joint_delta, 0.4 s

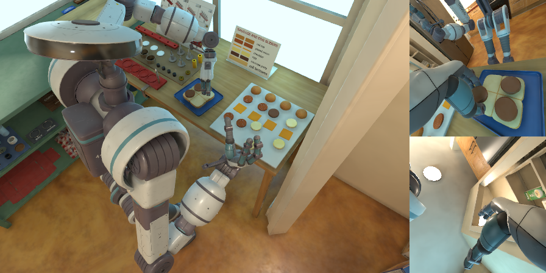R joints -14 13 2 139 32 66 58, 281 -287 1309, 24 34 91, -17 -91 39, 119, tips 21 -14 152, 30 130 154, 6 130 154. L joints 101 50 -117 96 129 -66 -105, 554 220 917, 0 -2 -100, 68 73 -2, 45, tips 22 -25 153, 34 -90 154, 9 -91 154. Torso joints 547. Base. Camera -77 -604 1998, 32 45 -83, 77 -64 -5

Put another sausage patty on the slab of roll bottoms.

Rt500500500i500500500m500500500 L500500500499496499501499t500499500i500500500m500501500 B500500500
